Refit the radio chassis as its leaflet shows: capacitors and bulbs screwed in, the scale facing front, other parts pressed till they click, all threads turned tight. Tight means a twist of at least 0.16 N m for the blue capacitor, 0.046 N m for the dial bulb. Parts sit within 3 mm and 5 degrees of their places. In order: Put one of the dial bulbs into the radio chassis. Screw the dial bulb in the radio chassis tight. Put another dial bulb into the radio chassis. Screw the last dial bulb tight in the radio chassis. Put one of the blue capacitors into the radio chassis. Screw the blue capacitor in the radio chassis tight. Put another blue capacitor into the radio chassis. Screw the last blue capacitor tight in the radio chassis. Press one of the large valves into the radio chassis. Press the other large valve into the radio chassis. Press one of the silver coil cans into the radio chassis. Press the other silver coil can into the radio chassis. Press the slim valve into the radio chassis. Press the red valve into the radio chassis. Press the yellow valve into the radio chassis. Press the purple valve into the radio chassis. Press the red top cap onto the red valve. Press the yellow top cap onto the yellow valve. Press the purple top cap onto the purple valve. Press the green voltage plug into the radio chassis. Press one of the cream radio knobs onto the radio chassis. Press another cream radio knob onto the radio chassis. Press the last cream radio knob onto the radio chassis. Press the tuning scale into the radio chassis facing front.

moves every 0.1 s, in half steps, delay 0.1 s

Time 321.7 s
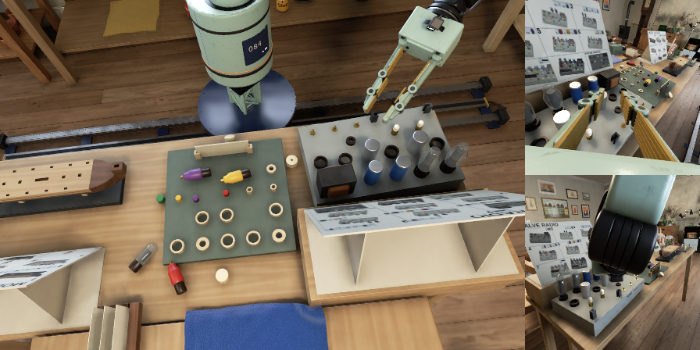C562 R554677388442545432424500565042e560535472

R384482446511500490500
R386486445509500493500
R384488444509500493500
R385492439509500493500
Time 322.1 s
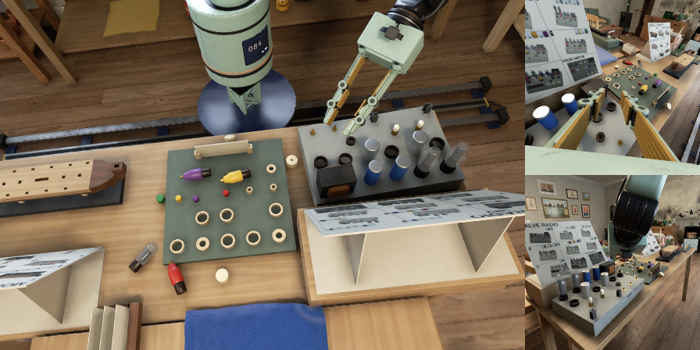C562 R531674377445553435424501565042e538523464

R385492437507500495500
R389496437507500495500
R389498437507498493500
R388502433505498493500
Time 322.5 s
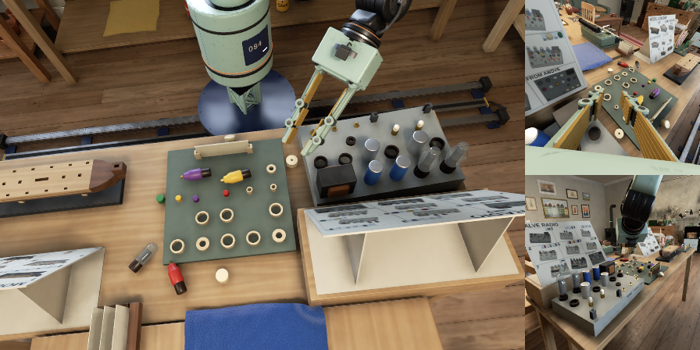C562 R503673362449560439424500565042e518516455

R390504432505498495500
R390506432505498495500
R390506432503498495500
R390508432503498495500
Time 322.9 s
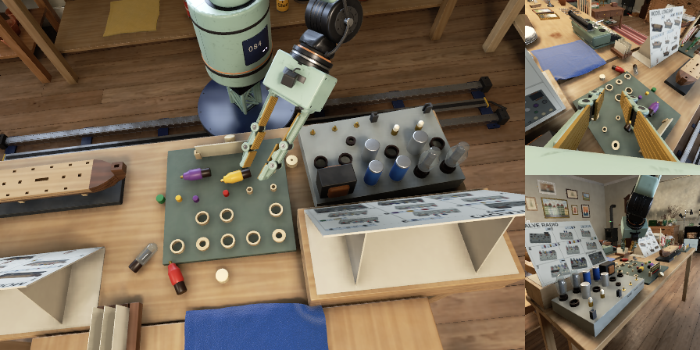C562 R482674350452565442423500564042e498513447

R388510433503498495500
R386514435504498497500
R388518435504498497500
R389520437503498495500
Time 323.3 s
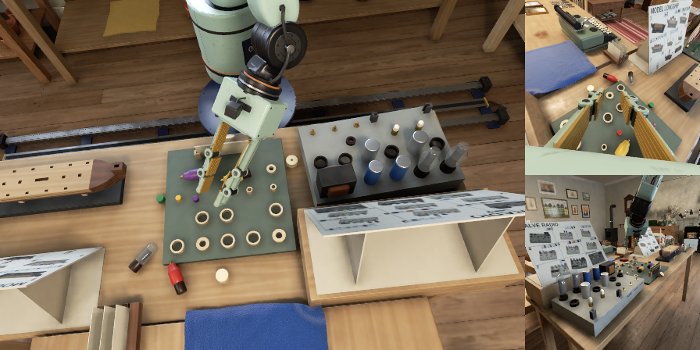C562 R454677334455570445423500563042e481514438

R387522439503498495500
R388528443503496495500
R388536445504498497500
R395540450502498498500
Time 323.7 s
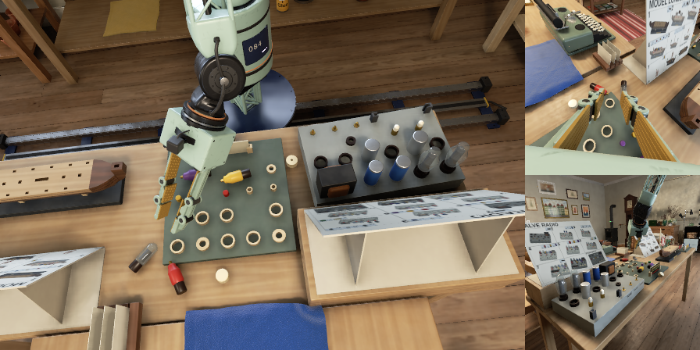C562 R430682321458574448422500562042e464519429

R406548456502498498500
R424550468
R445554474500498500500
R467554483
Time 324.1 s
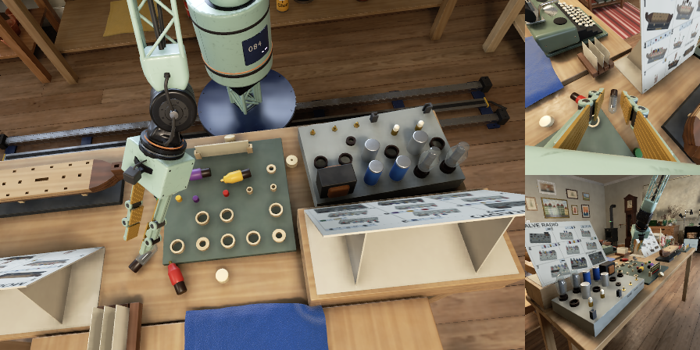C562 R411693313460577450421500562042e450527420

R482550491498500500500
R493538495
R498524498
R502512500
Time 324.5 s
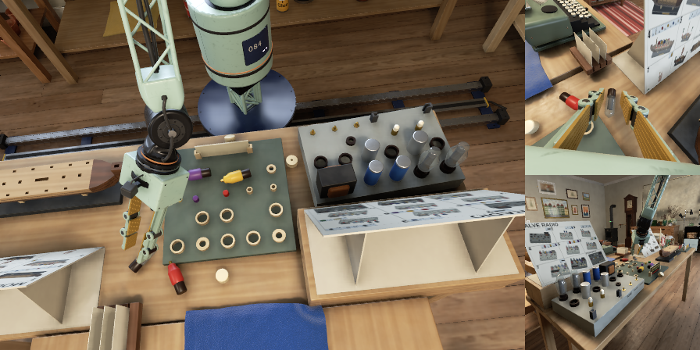C562 R407703312460576449421500562042e446534412

hold
R500500500
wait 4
R500504500
R500512498
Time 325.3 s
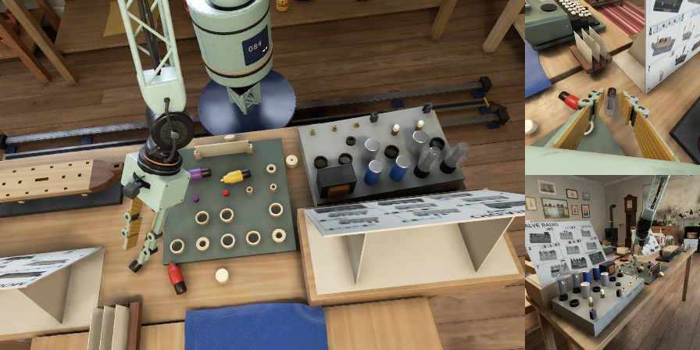C562 R407703312460576449421500561042e446535411

R500522498
R500530498
R500534500
R500534500
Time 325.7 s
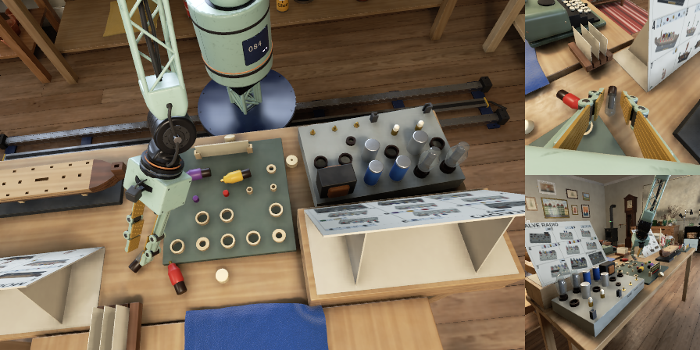C562 R407708311460576449421500562042e445538409

R500522500
R500514500
hold
R500502500
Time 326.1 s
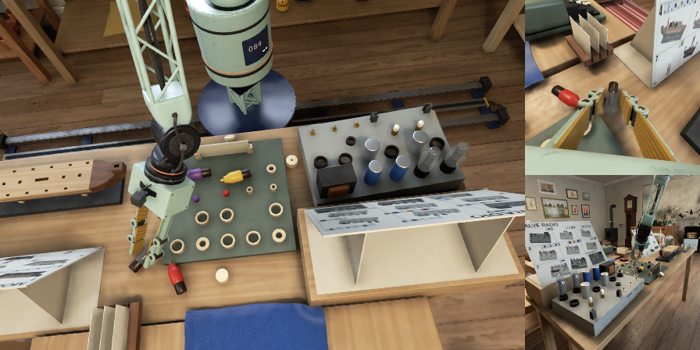C562 R407713311460576449421500562042e445542405

hold
R500500500502500500460
R500500500502500500460
R500500500500500500460
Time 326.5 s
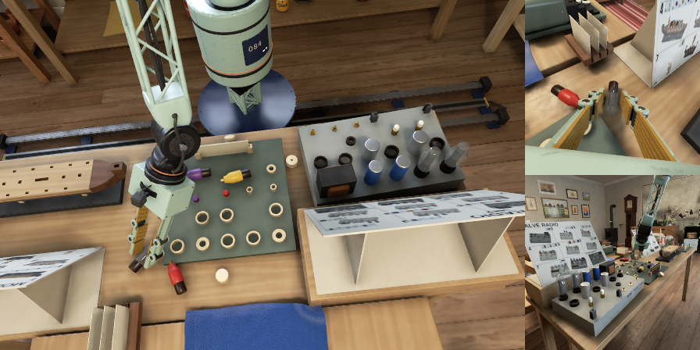C562 R407713311460576449421500561042e445542405

R500500500500500500461
hold
hold
hold
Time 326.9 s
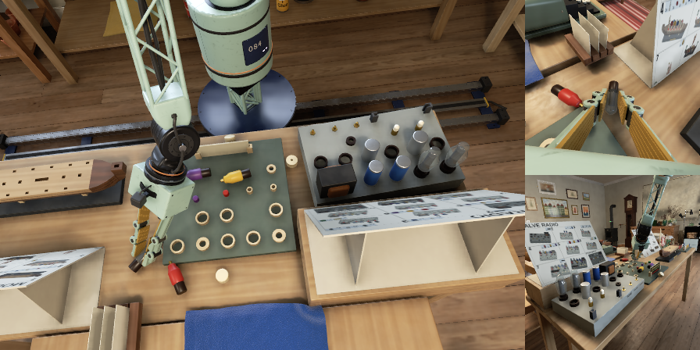C562 R407713311460577450421499561027e445542405

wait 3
R500490500
R502476500500498500500
R506452501500496502500
R515434504503492506500
R538416508510480513500
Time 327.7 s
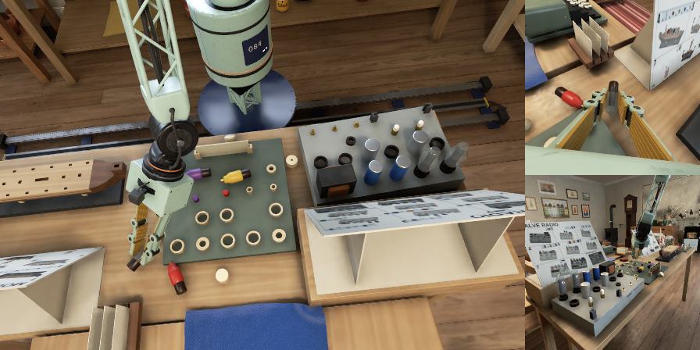C562 R408708311460576449420499560027e446539409

R562412510515468520500
R581416515519460527500
R592424518521454533500
R597436523522448535500
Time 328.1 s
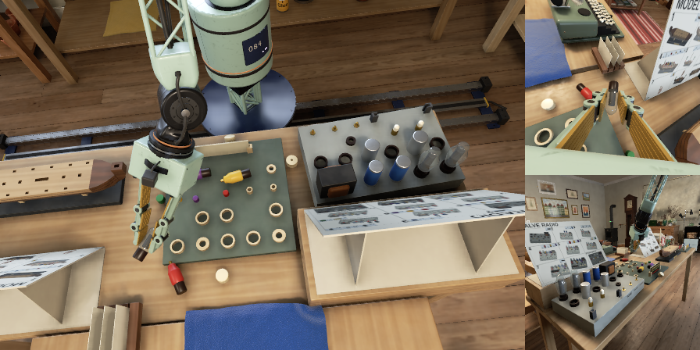C562 R420689314462576447410482540027e453525421

R599446527524446535500
R597452527522446537500
R598460531524446537500
R596466533522446537500
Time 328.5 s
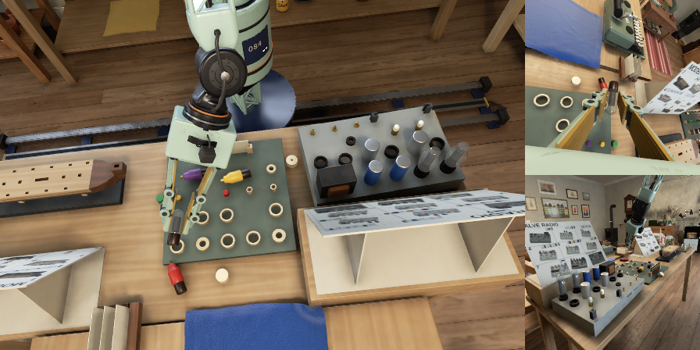C562 R441676319463574444411454498027e466516433

R592468534522448539500
R591472538522448539500
R589476540522448539500
R588480543520446539500
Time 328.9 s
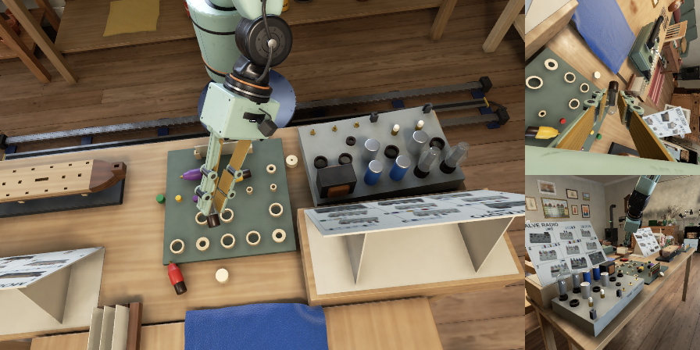C562 R461669327464572441438434458027e476511442

R586484543520448539500
R584486545521448541500
R583490548521448541500
R579494548521448541500
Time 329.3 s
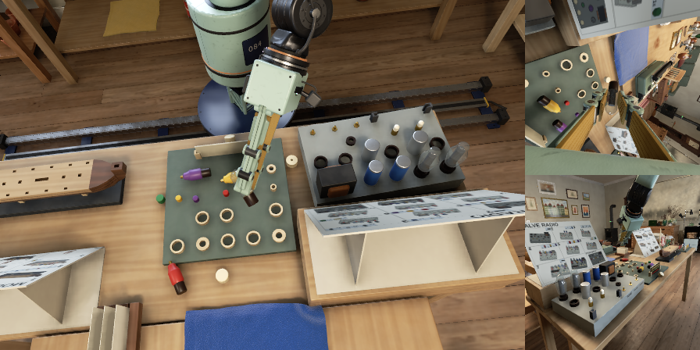C562 R479665336466570438482430431027e485507451

R575494551519450542500
R575500551519450542500
R574504555519450544500
R570510556517450544500
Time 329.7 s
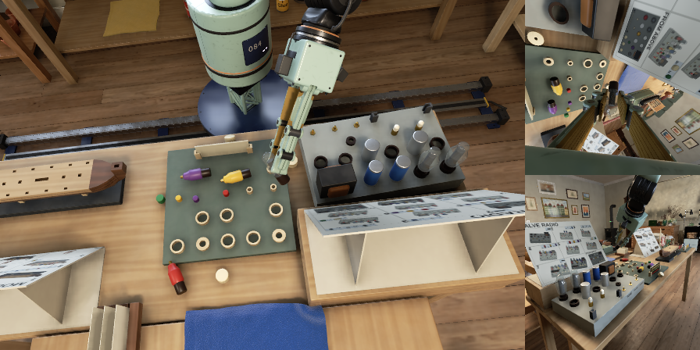C562 R496663347468568434532442425027e494506458

R568516556517450544500
R564526557517452544500
R560534557515454544500
R553544550512458539500
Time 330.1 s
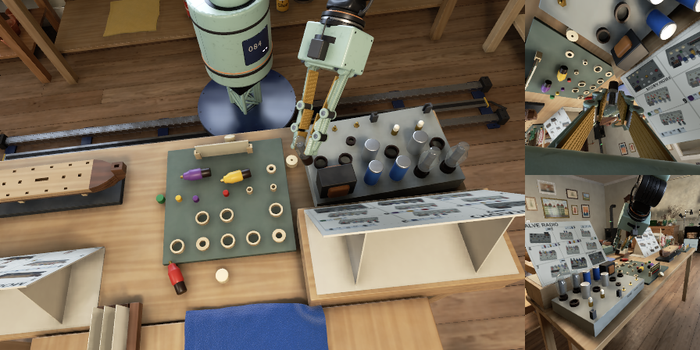C562 R509666358470566431569465437027e504506463

R543552544511466533500
R531556531510476525500
R520554521507484517500
R510552511505490507500
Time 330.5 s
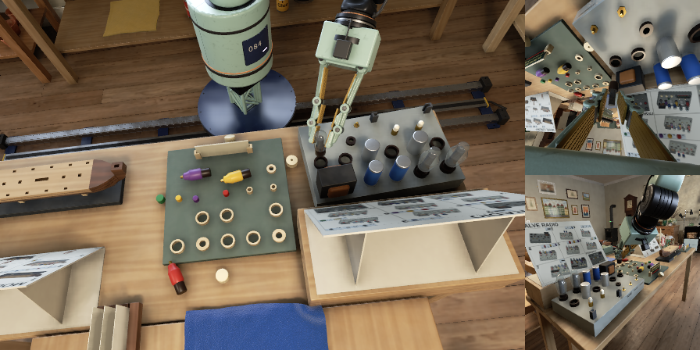C562 R521677369472563428591495460027e517512461

R505546507503494504500
R503534504
R500522502
R498510500
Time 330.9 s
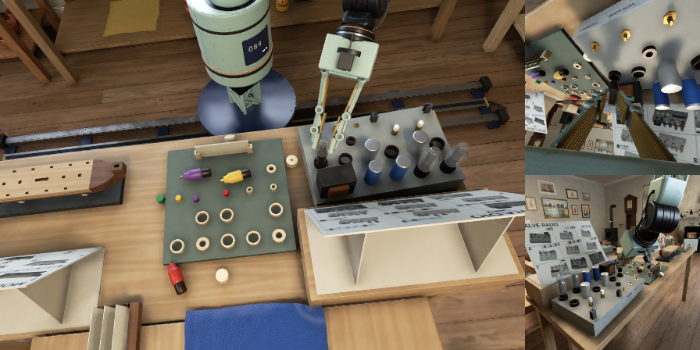C562 R522687371472563428593500464027e524519455

R500504500
R500500500502500500500
R500500500
hold
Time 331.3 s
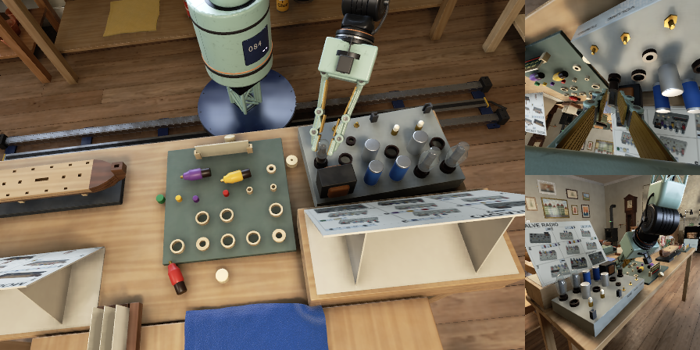C562 R522688371472564428593500464027e525520454

hold
hold
R500502500
R500506498
R500510498
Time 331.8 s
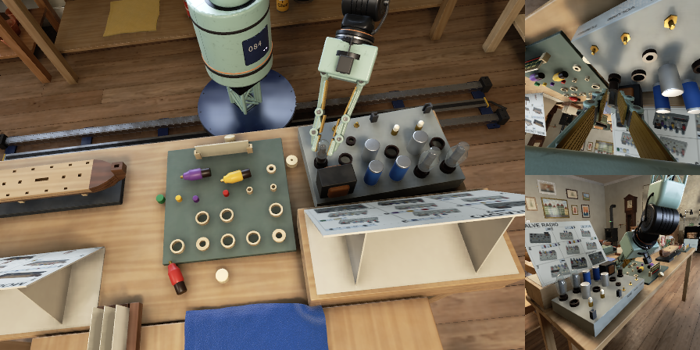C562 R522688371473564428593500464027e525520454

R500510500
R500510500
R500510500
R500508500
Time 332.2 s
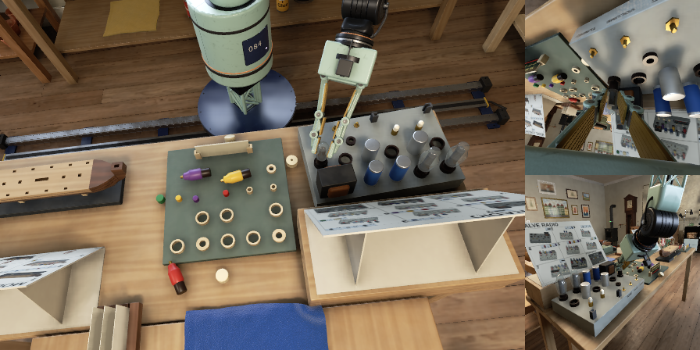C562 R522691371473564428593500464027e526522453

R500508502
R500508500
hold
hold
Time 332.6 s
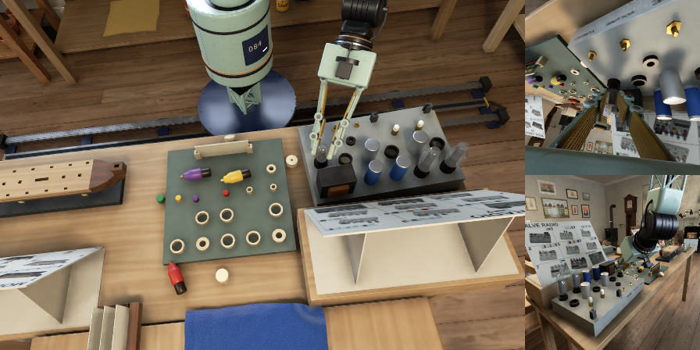C562 R522692371472564428593500464027e527523451

hold
R500506500
R500510500
R500512500
R500516500
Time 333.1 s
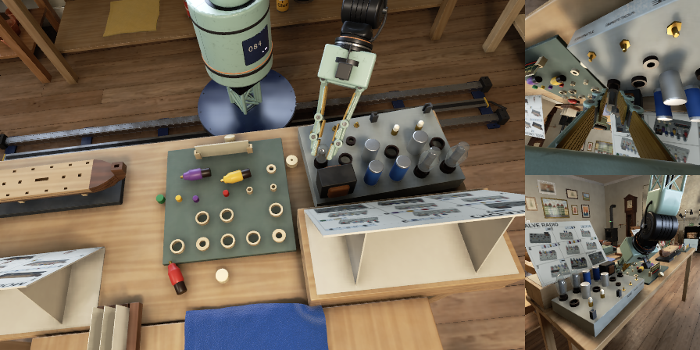C562 R522693371472564428593500464027e528524451

R500518500
R500518500
R500518500
hold
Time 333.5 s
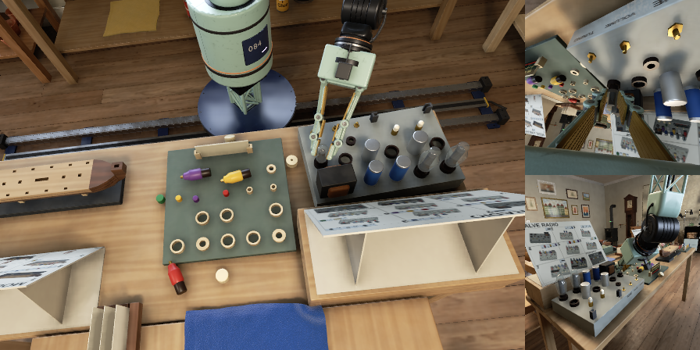C562 R522693371472562427593500464027e529525450

hold
R500512500
R500504500
R500500500
R500496500
hold
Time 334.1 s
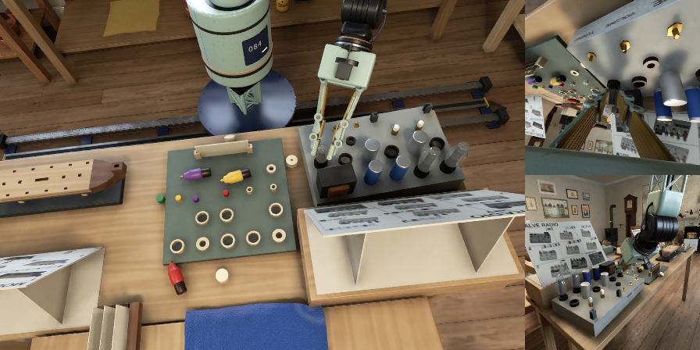C562 R522693371472564428593500464027e528524451

hold
hold
R500500500
hold
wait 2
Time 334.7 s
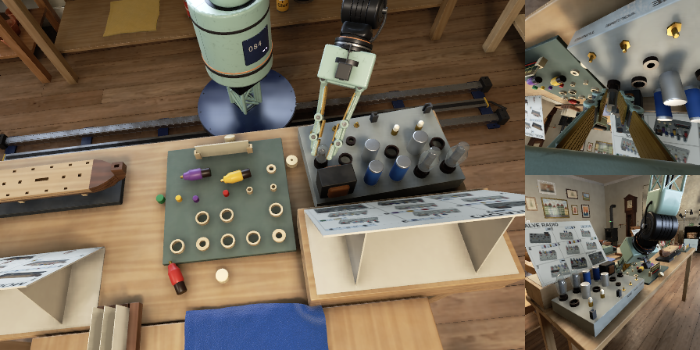C562 R522693371473564428593500464027e527524451

hold
hold
hold
hold
R500500500500500500511
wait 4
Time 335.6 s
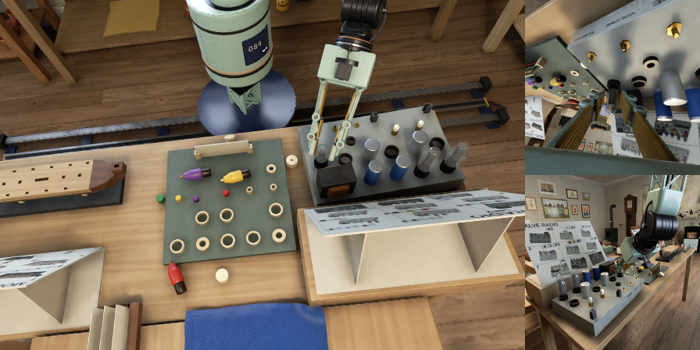C562 R522693371473564428593500464038e527524451

hold
R503492508
R507482517
R511468533
R517460542500502500505
R515448544499514494500
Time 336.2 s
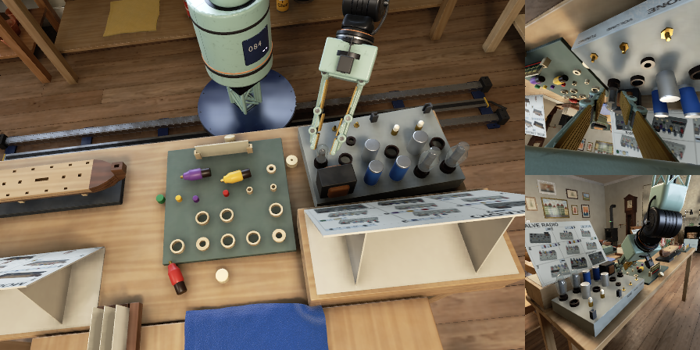C562 R523690373473564428594500465038e527520456

R510446535498528488500
R499448516497544482500
R491458497499556478500
R483468482498562474500
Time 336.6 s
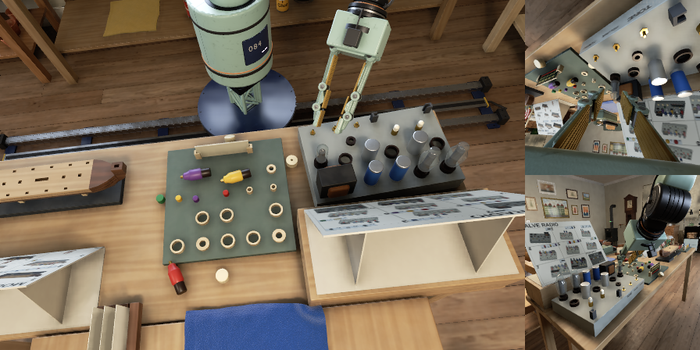C562 R525678382466565433585491448043e523512467

R478474477494564475500
R475480470492564475500
R472484466492564475500
R470486464490564475500
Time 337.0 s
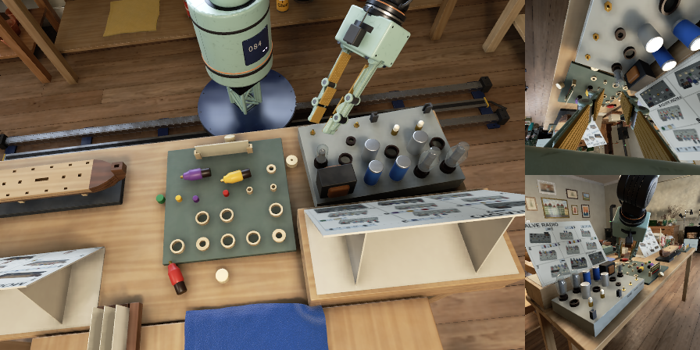C562 R521672377451572450549475416043e518511465

R470488462490562477500
R470490462488560478500
R467492461486562478500
R465494461487562480500
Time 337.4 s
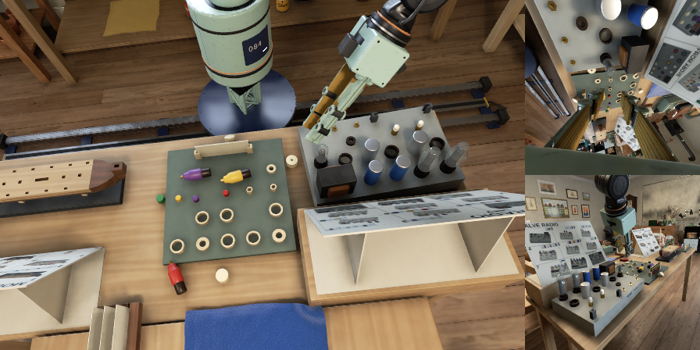C562 R514669369446579470499464407043e512513456

R463496459489562480500
R463494459487562480500
R463496457485562482500
R461498458485560482500
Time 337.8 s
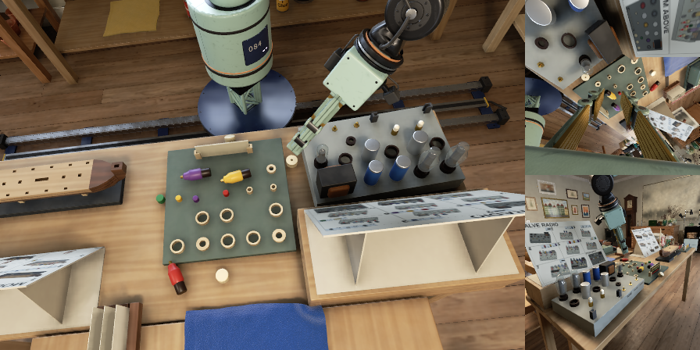C562 R507668361450586488450460423043e505516446

R459500458487560482500
R459498460487562482500
R461500458485562482500
R457500458485562484500
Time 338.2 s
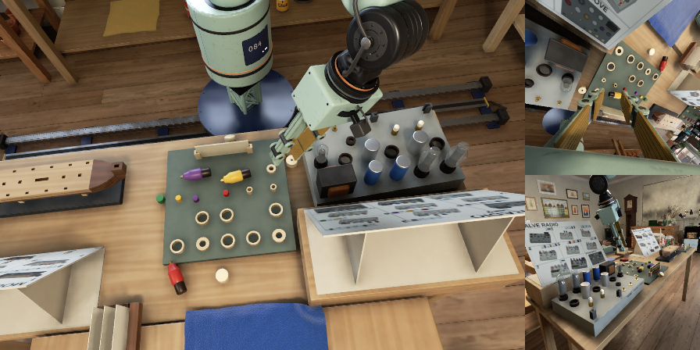C562 R498667352460591502416463461043e495519437

R455502457487562484500
R455504457487564484500
R455504459487564484500
R455504459485562484500
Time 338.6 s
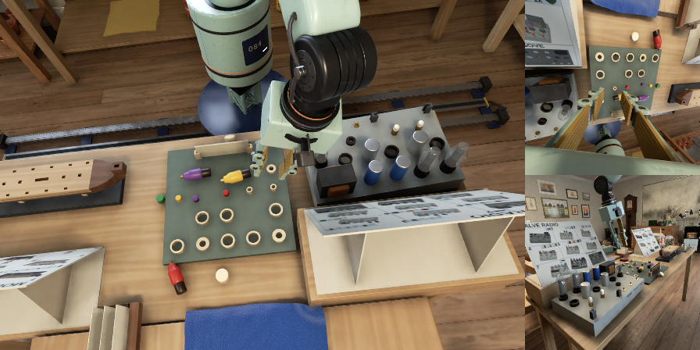C562 R489668342474596510404473509043e484522429

R453506459485562484500
R453506459487564484500
R451510457489564483500
R451510457487564484500
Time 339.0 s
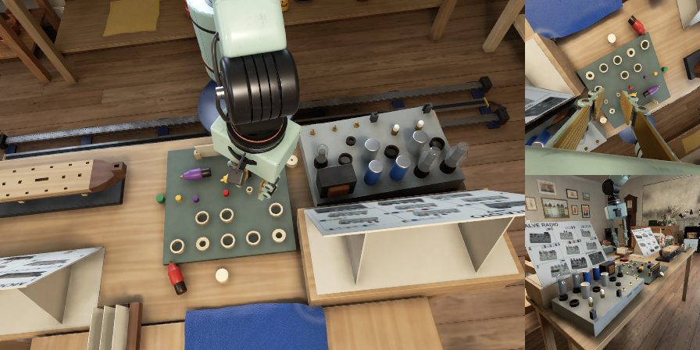C562 R479669333490599510418486556043e472523425

R449510460487564484500
R449510460487564484500
R447512458489564483500
R447512460489564483500
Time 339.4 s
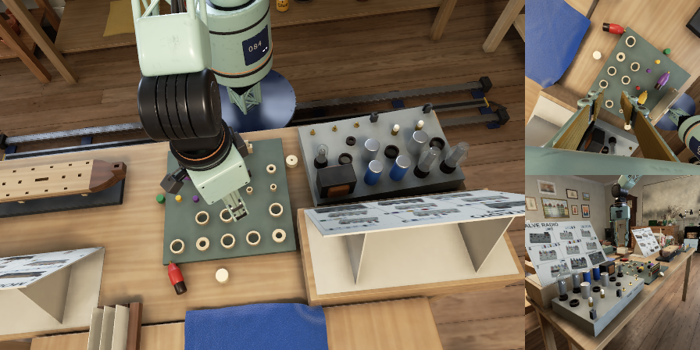C562 R467671324505600504455499589043e459525422

R445514460489564483500
R445518462489564482500
R443520460489564482500
R443524460489562482500
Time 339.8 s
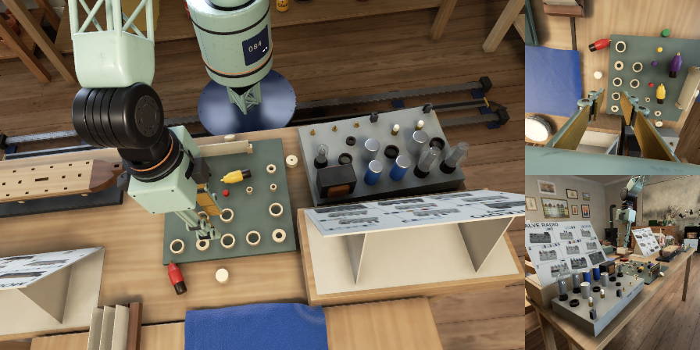C562 R457674316516599494497506600043e448527420

R443526462489562482500
R439530463489564482500
R440534465489564482500
R442542465491562481500
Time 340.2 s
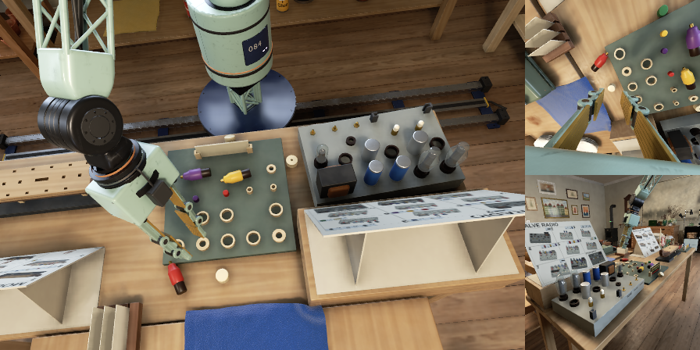C562 R443680307524594477551508586043e438529419

R446548468491556481500
R455556473492546485500
R464560479492538489500
R478560487493524493500
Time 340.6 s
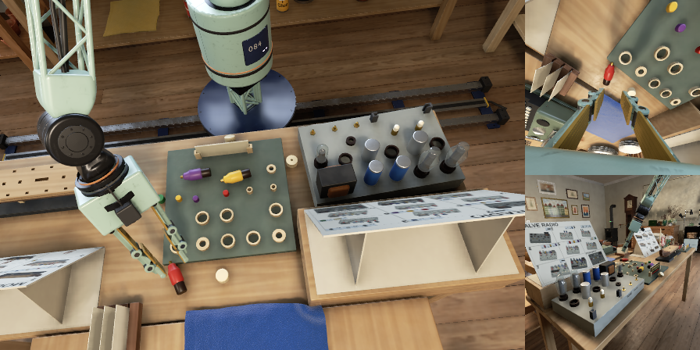C562 R431690299524590463582502557043e430534415

R489552494495512497500
R496538501
R500526502498502502500
hold
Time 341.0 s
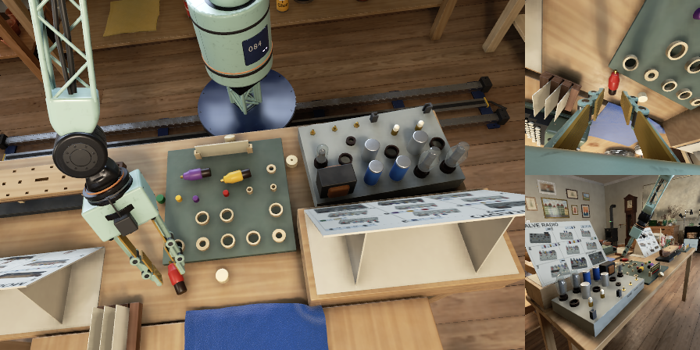C562 R427701298523588458589499546043e427540411

R502502500
hold
hold
hold
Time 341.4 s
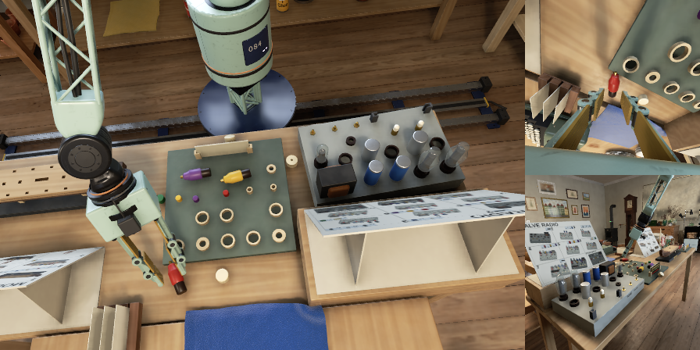C562 R427703298522588457589500546043e427540410

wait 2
R500506500
R500512500500498500500
R500522502
R500530502
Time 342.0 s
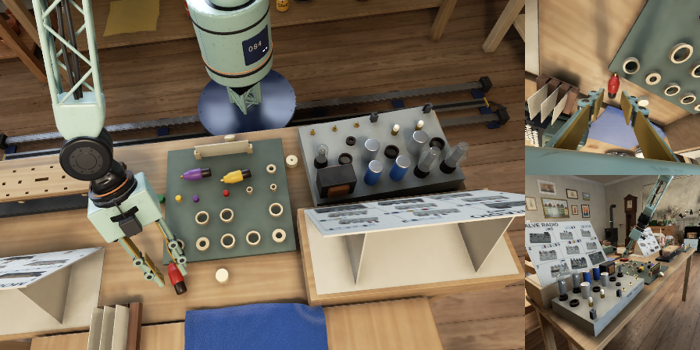C562 R427704298522588457589500546043e427541409

R500536500
R500536500
R500524500
R500516500
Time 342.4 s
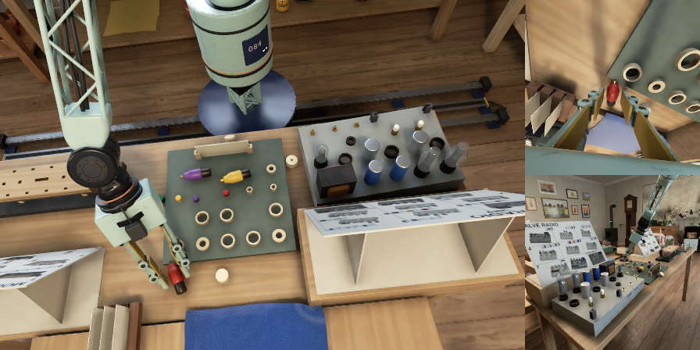C562 R427712298522588457588500547043e426545406

hold
hold
hold
R500500500500500500460
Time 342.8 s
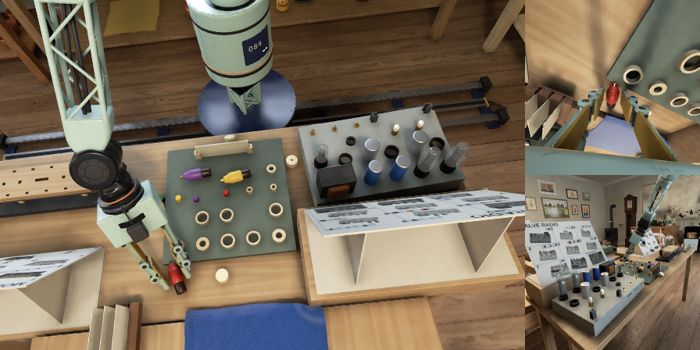C562 R427713298522588457589500547043e426547405

R500500500500500500460
R500500500500500500460
R500500500500500500468
hold
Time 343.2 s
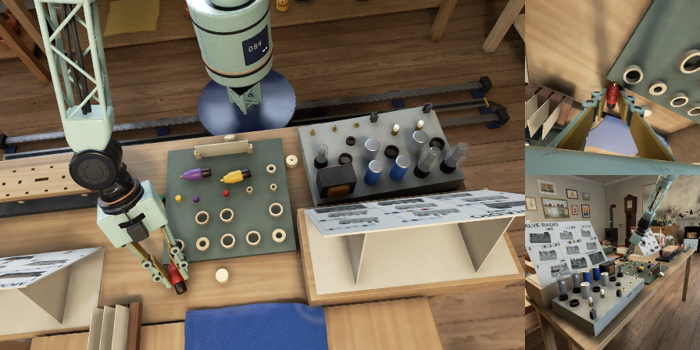C562 R427713298522588457589500547030e426546405

hold
R500490500
R500476502
R502452502500498500500
R507434503502496500500
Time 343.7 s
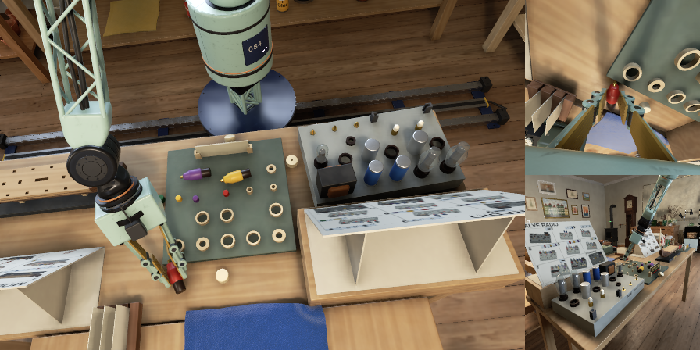C562 R428709298522587457588500547030e426545406

R524414508504492499500
R543402513506486499500
R566400520508478497500
R583406527512472496500
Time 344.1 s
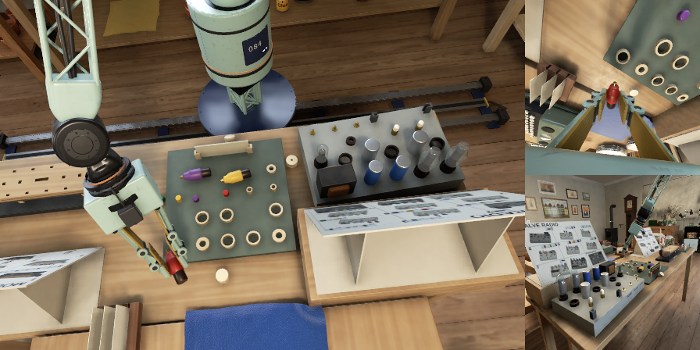C562 R434690300526588460585499553030e430535415

R596420533514468496500
R606432540515464496500
R610442543518462497500
R613450547520460499500
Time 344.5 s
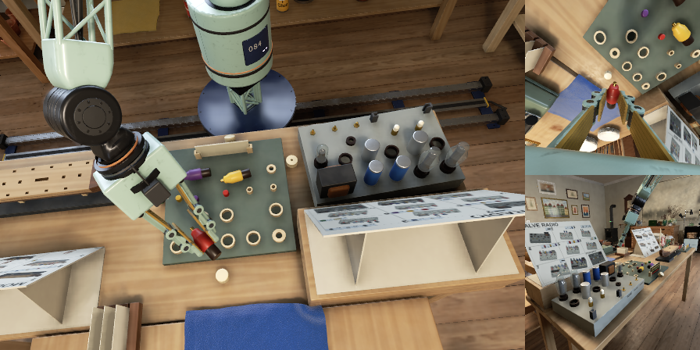C562 R455673308534591475570493571030e439526422

R615456550520460501500
R616460554523460504500
R618466556524460508500
R617472558524460510500
